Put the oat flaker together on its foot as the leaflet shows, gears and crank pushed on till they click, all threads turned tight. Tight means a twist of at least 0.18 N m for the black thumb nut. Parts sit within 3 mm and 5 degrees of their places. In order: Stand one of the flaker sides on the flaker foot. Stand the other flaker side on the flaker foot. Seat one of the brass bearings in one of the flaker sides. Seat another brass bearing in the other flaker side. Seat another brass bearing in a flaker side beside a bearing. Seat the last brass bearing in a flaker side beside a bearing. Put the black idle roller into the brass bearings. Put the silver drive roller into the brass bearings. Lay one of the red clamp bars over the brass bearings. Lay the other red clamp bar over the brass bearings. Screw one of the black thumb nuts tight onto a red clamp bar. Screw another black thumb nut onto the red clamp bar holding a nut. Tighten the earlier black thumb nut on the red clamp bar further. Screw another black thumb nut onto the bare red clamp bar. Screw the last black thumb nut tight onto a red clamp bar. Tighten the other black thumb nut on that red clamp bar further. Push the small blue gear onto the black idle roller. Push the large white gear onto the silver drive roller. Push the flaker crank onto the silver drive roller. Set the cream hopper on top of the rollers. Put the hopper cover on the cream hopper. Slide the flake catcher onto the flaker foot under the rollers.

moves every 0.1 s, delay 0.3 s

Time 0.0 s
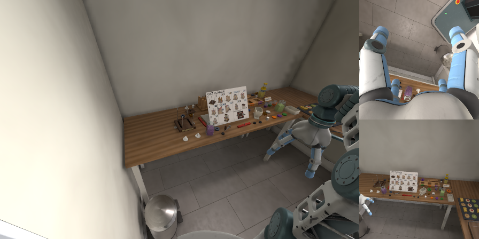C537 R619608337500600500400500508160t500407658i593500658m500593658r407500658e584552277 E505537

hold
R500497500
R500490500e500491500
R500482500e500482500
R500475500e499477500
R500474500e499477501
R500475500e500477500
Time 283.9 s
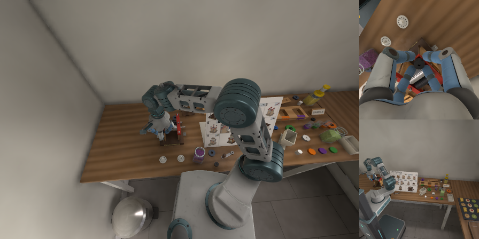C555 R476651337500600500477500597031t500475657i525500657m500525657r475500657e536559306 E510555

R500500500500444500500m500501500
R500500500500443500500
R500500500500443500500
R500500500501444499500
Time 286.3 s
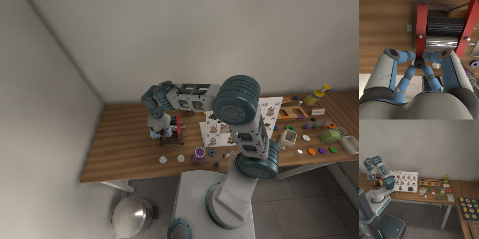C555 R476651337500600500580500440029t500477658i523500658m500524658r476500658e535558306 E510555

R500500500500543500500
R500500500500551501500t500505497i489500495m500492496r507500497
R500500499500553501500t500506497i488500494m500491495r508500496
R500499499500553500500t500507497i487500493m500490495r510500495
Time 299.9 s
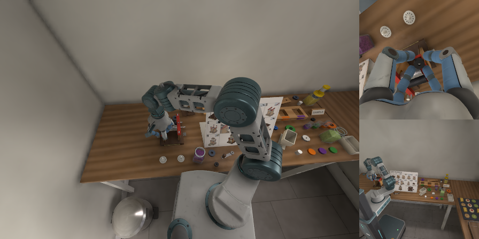C555 R476651336500600500452500588033t500474657i526500657m500525657r474500657e536559306 E510555

R500500500500447499500
R500499500501447500500
R500500500500447500500
R501500500500447500500
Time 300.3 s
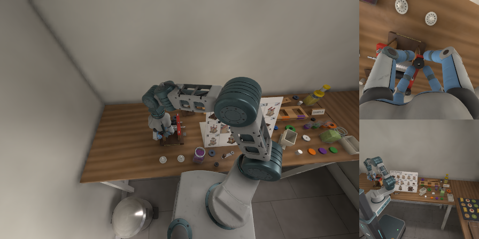C555 R476651336500600500404500527034t500473657i527500657m500526657r473500657e536559306 E510555

R500500500500447500500
R500499500501447500500e499502499
R500500500501447500500
R500500500500447500500
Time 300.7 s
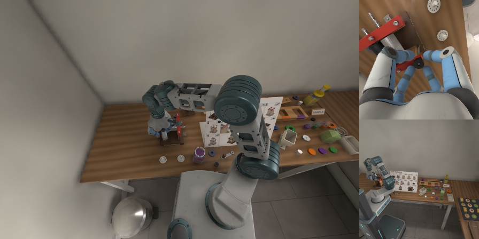C555 R476651336500600500413500452035t500473657i527500657m500526657r473500658e536558306 E510555

R500500500500447499500
R500500500501447500500
R500500499500447500500
R500500500500447500500
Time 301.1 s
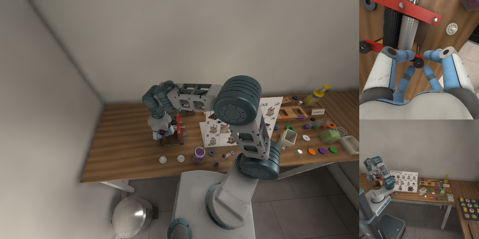C555 R476651337500600500472500404035t500473657i527500657m500526657r473500658e535558306 E510555

R500500500500447500500e501502499
R500499500500448500500
R501499500500464500500
R500500500500485500500
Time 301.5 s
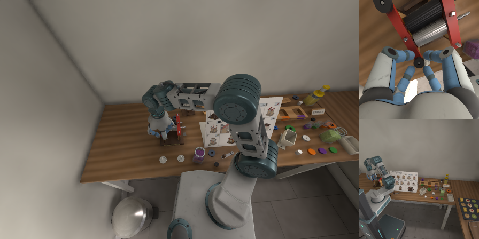C555 R476651336500600500548500412035t500473657i527500657m500526657r473500658e535557306 E510555

hold
hold
Rt500503500i497500500m500496500r504500500
Rt500505500i495500500m500495500r506500500
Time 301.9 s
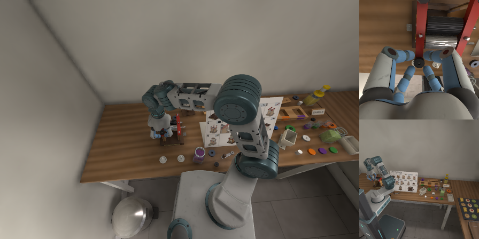C555 R476651336500600500580500440035t500473657i527500657m500526657r473500658e535557306 E510555

R500501500m500495500
Rt500505500i495500500m500495500r506500500
Rt500502500i498500500m500498500r502500500
Rt500502499i495500498m500496498r505500498
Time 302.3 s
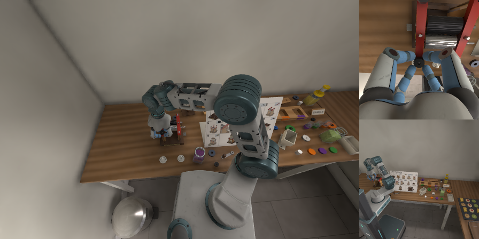C555 R476651336500600500580500440028t500476657i524500657m500523658r477500658e535557306 E510555

R500500500t500503498i493500497m500494497r506500497
R500500500500502500500i493500496r507500496
R500500500500506500500t500504498i492500496m500493497r507500496
R500500500500522500500t500505498i491500496m500492496r508500496
R500499500500541500500
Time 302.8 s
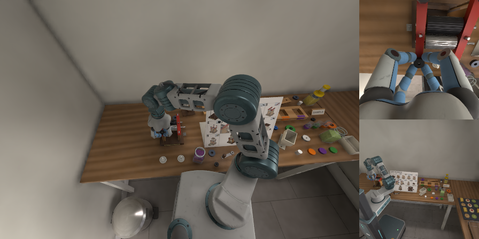C555 R476651336500600500580500439022t500479657i521500657m500520657r481500657e535558306 E510555

R500499500500551500500t500506497i489500495m500491495r510500495
R500499500500553500500t500507497i488500495m500489495r511500495
R500499500500553500500t500508496i486500493m500488494r513500493
R501499500500553500500e501503499
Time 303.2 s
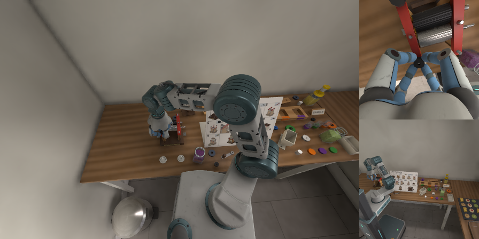C555 R476651336500600500548500412021t500479657i521500657m500519657r481500657e535557306 E510555

R501499500500553500500
R501499500500554500500i487500494r512500494
R501499500500554500500
R501499499500553500500
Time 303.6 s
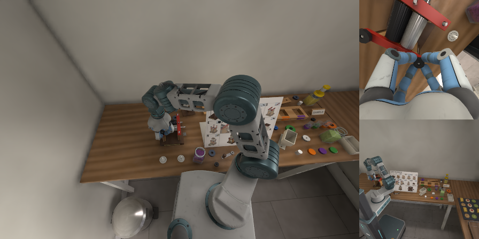C555 R476651336500600500472500404020t500480656i520500656m500519656r481500656e535558306 E510555

R501499499500553500500
R501499499500553500500e500503499
R501499499500553500500
R501499499500553500500
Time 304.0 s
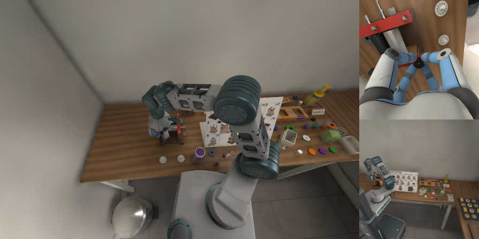C555 R476651337500600500412500452020t500480656i520500656m500519656r481500657e535558306 E510555

R501499499499553500500
R501499499499553501500
R501499498500553501500e502503498
R501499498500553500500
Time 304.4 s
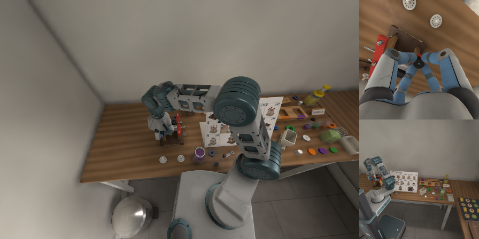C555 R476651337500600501404500528020t500480656i520500656m500519656r481500657e535559306 E510555

R500498498500553500500
R500499498499553500500
R500498498500553500500
R500498498500553500500
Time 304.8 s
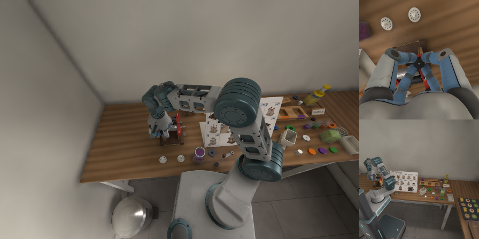C555 R476651337500600501452500588020t500480656i520500656m500519656r481500657e536559306 E510555

R500499498500553501500e501504498
R500498499500553501500
R500498499500553501500
R499499499500553500500
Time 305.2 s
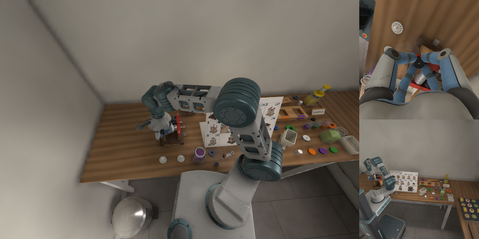C555 R476651337501600500528500596020t500480656i520500656m500519656r481500656e536559306 E510555

R499498499500553500500
R499498499500553501500
R500499499500553501500
R500498499500552501500e502503498
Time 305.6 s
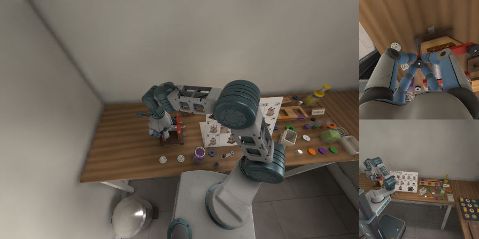C555 R476651337501600500588499548020t500480656i520500657m500519656r481500656e536560305 E510555

R500498500500536500500
R500498500500515500500
Rt500505498i488500494m500490495r510500495
Rt500503499i491500496m500492497r508500497
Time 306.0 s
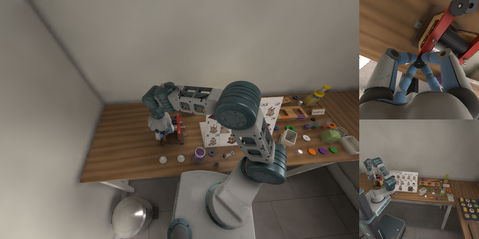C555 R476651336500600500597500476020t500480656i520500657m500519656r481500656e536561305 E510555

hold
Rt500504498m500492496
hold
R499497500
hold
Rt500505498i490500495m500491496r509500496
Ri488500494m500489495r511500495
Rt500506497i487500493m500488494r512500494
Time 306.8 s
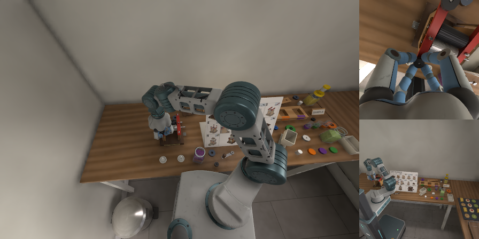C555 R476651336500600500595500470021t500480656i520500657m500519657r481500657e536561305 E510555

R500497500500499500500t500504498i492500496m500493496r507500496
R500497500500496500500t500501500i499500500m500499500r501500500
R500497500500487500500t500498500i502500500m500502500r498500500
R500497499500469500500t500496500i504500500m500504500r496500500
R500499499500454500500t500496500i504500500
R500500500500448500500t500498500m500504500r496500500
R501500500500447500500t500498500i502500500m500503500r496500500
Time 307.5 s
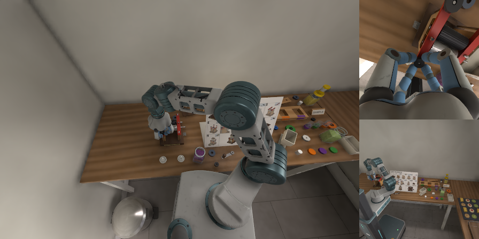C555 R476651337500600500598500478023t500479656i521500657m500521657r480500658e536561305 E510555

R501500500500447500500t500498500i502500500m500503500
R500501500500446499500t500498501e499500500
R500500500500446500500r499500500
R500500500500447500500m500501501
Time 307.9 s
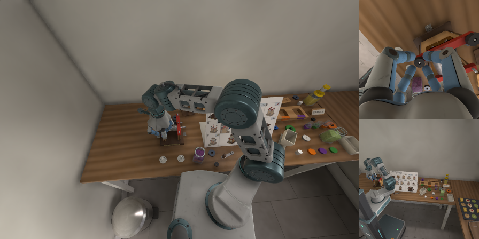C555 R476650337500600500588500548030t500475656i525500657m500525657r476500657e536560305 E510555

R501500500500447500500r499500500
R500500500500447500500
R500500500500447500500e500501500
R500500500500447499500
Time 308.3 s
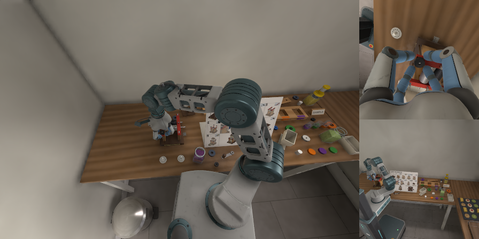C555 R476651336500600500527500596034t500473657i527500657m500527657r474500657e536559306 E510555

R500500500501447499500
R499500500500447500500
R500500500500447500500
R501500500500447500500
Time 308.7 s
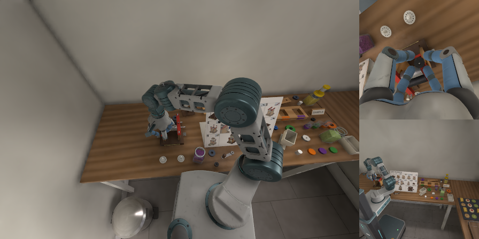C555 R476650337500600500452500587035t500473657i527500657m500527658r473500657e536559306 E510555

R501500500500447500500e502501499
R500499500500447500500
R500499499500447500500
R499500500500447499500
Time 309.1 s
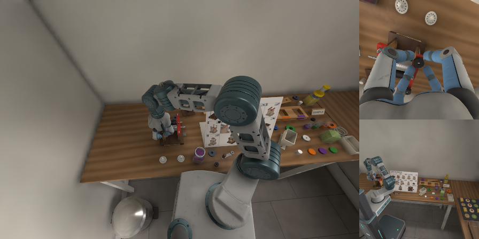C555 R476651337500600500404500528035t500473657i527500657m500527658r473500657e536558306 E510555

R500500500501447499500
R501500500501447500500
R500500500500447500500
R500500500500447500500e500501500
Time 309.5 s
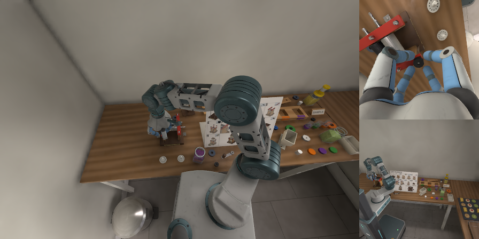C555 R476650336500600500412500452035t500473657i527500657m500527658r473500657e535558306 E510555

R500500500500447500500
R501500499500447500500
R500500500500447500500
R499500500500447500500
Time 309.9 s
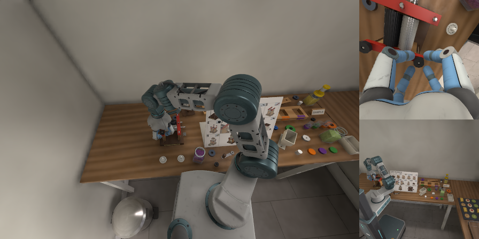C555 R476650336500600500472500404035t500473657i527500657m500527658r473500657e536557306 E510555

R500499500501447500500
R500500500501455500500
R500500500500475500500
hold
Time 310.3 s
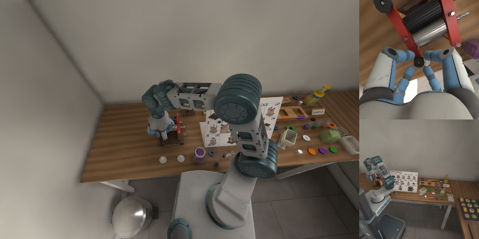C555 R476650336500600500548500412035t500473657i527500657m500527658r473500657e535557307 E510555

R500500500500499500500
hold
hold
hold
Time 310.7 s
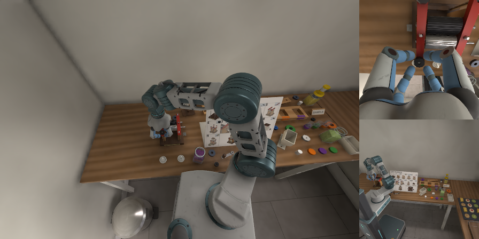C555 R476650336500600500580500439035t500473657i527500657m500527658r473500657e535556307 E510555

hold
R501501500e501504499
hold
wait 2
Rt500503500i497500500m500496499r503500500
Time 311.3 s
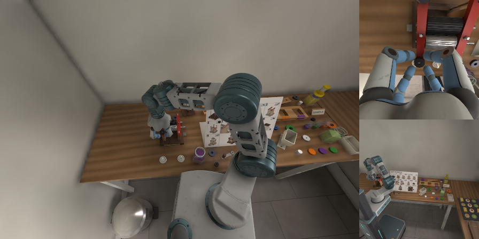C555 R476651336500600500580500439035t500473657i527500657m500527658r473500657e535557306 E510555

R500500500t500504500i496500500m500494499r504500500
Rt500505500m500495500r504500500
Rt500505500i496500500m500496500r504500500
Rt500504500i496500500m500496500r504500500
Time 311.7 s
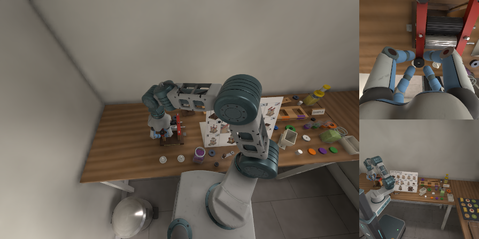C555 R476651336500600500580500439034t500474657i526500657m500527658r473500657e535557306 E510555

Rt500499500i496500500r504500500
Rt500503498i497500498m500496498r503500498
Rt500506497i492500496m500492496r507500496
Rt500508496i491500495m500491495r508500495
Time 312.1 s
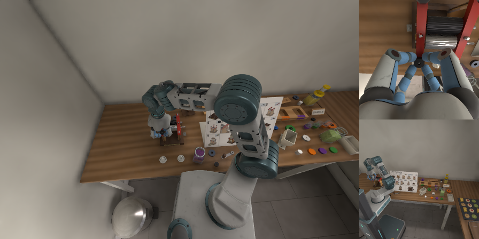C555 R476651337500600500580500439023t500479658i522500657m500521657r478500657e535557306 E510555

R500500500500502500500t500507497r508500496
R500500500500507500500m500492496r507500497
R500500500500522500500
R500500499500540500500
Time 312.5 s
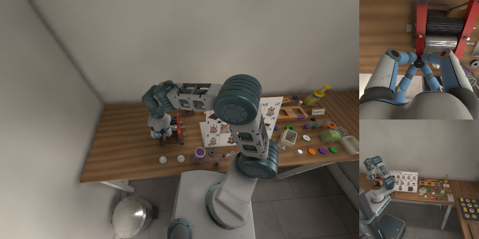C555 R476651337500600500579500439020t500480657i520500656m500519657r480500656e535557306 E510555

R500500499500550500500
R500500500500553500500t500507497i490500495m500490495r509500496
R500499500500553500500t500508496i489500494m500488494r511500495
R500499499500553500500i488500494
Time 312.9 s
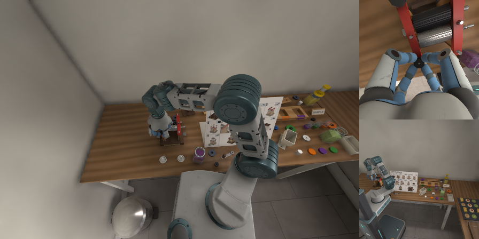C555 R476651337500600500548500412020t500480657i520500656m500519656r480500656e535557306 E510555

R500500499500553500500e502502498
R501499499500554501500
R501499499500554501500
R500499499499553500500
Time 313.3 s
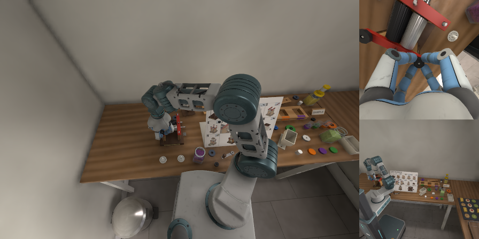C555 R476651336500600500472501404020t500480656i520500656m500519656r481500656e535557306 E510555

R500499499499553500500
R500499499500553500500e501504498
R501499499500553500500
R501499499500553500500
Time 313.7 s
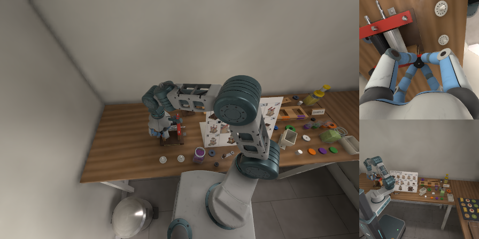C555 R476651337500600500412500452020t500480656i519500656m500519656r481500656e535558306 E510555

R500499499499553500500
R500499499500553501500
R500499499500553501500
R500499499500553500500
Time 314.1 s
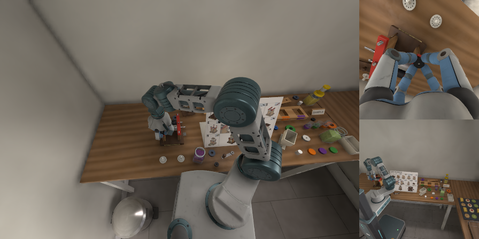C555 R476651337500600500404500528020t500480656i519500656m500519656r481500656e536559306 E510555

R500499499499553500500
R500499499500553500500e501504498
R500499499500553500500
R500499499500553501500
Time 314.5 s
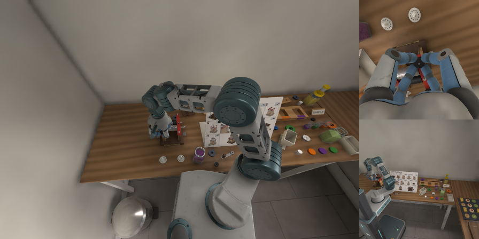C555 R476651337500600500452500588020t500480656i519500656m500519656r481500656e535559306 E510555

R500499499500553501500
R500499499500553501500
R500499499500553500500
R500499499500553500500
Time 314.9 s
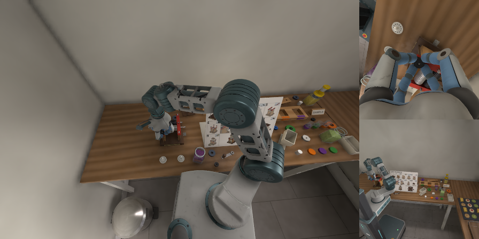C555 R476651337500600500528500596020t500481656i519500656m500519656r481500656e536560305 E510555

R500499499500553500500e501504498
R500499499500553501500
R500499499500553501500
R500499499500552500500
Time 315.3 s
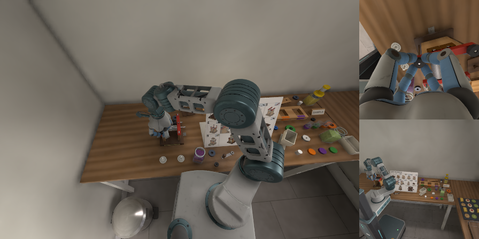C555 R476651337500600500587500549020t500481656i520500656m500519656r481500656e536560305 E510555

R500499499500536500500
R500499499500515500500
hold
hold
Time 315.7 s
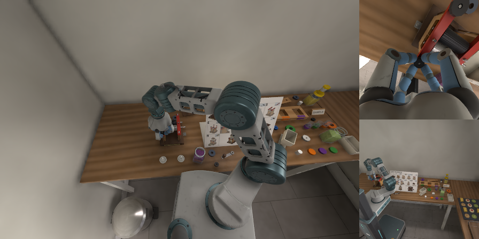C555 R476651336500600500597500476020t500480656i520500656m500519656r481500656e536561305 E510555

R500498500500497500500t500506498i490499496m500489495r509499496
R500498500500491500500t500503499i496500498m500495498r504500498
R500498499500473500500t500499500i501500500m500501500r499500500
R500498499500455500500t500497500i503500500m500503500r497500500
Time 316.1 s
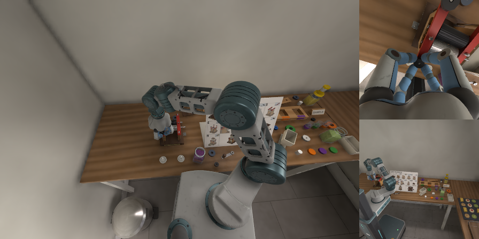C555 R476651336500600500595500470020t500480656i520500656m500519656r481500656e536561305 E510555

R500499500500446500500t500497500i503500500m500503500r497500500
R500499500500444500500r497500500e500501500
R500500500500445500500
R500500500500445500500t500499500m500502500r498500500
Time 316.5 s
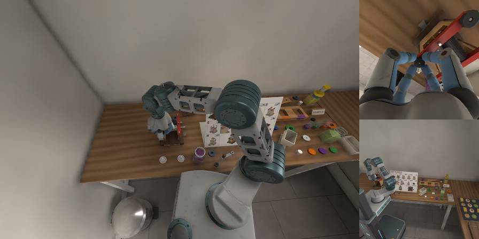C555 R476651336500600500599500517025t500478657i523500657m500522657r479500656e536560305 E510555

R500500501500445500500t500498500i502500500m500503500r497500500
R500500500500445500500
R501500500500445500500r498500501
R500500500500444500500t500499501i501500501m500501501
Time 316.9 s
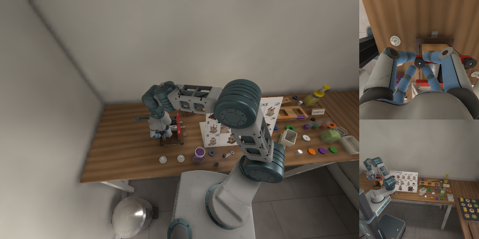C555 R476651337500600500555500583029t500476657i524500657m500524657r476500656e536560305 E510555

R500500500500444499500t500499501i501500501m500501501r499500501e500501499
R500500500501445500500
R501500500500445500500t500499500m500501500
R500500500500445500500
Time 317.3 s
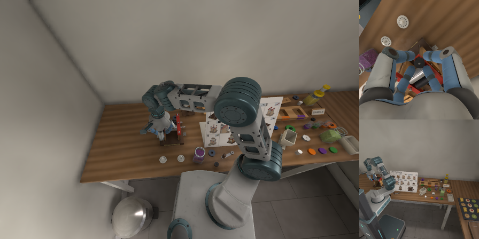C555 R476651336500600500477500597033t500474657i526500657m500526657r474500657e536559306 E510555

R500500500500445499500
R500499500500449500500
R500500500500467500500
hold
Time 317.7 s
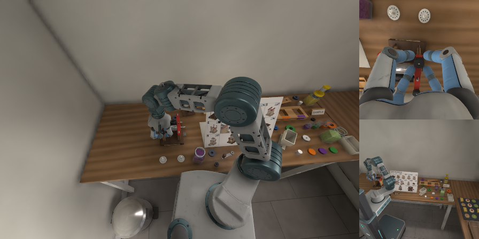C555 R476651336500600500413500550035t500473658i527500658m500527657r473500657e536559306 E510555

hold
hold
Rt500511500i495500500m500489500r510500500
R500500501
